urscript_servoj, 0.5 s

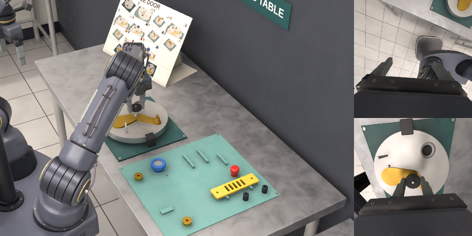R joints -24 55 12 70 -28 70 -30, 518 49 86, 0 0 -100, 97 -25 0, 39. L joints -30 -28 -13 107 -26 105 13, 218 312 309, 0 0 -100, 0 -100 0, 110. Torso joints 510. Base. Camera -436 -1137 1172, 56 57 -60, 72 -70 1
servoj([-0.4240, 0.9602, 0.2099, 1.2183, -0.4968, 1.2201, -0.5273]) # right
rq_move(166) # right
servoj([-0.5220, -0.4843, -0.2293, 1.8687, -0.4548, 1.8379, 0.2228]) # left
rq_move(0) # left
set_torso([0.510])
set_base([0.000, 0.000, 0.0000])

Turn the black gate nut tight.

servoj([-0.5604, 0.9544, -0.0415, 1.2145, -0.2845, 1.1711, 0.4999]) # right
rq_move(190) # right
servoj([-0.5222, -0.4826, -0.2306, 1.8674, -0.4547, 1.8372, 0.2220]) # left
set_base([0.000, 0.000, 0.0004])
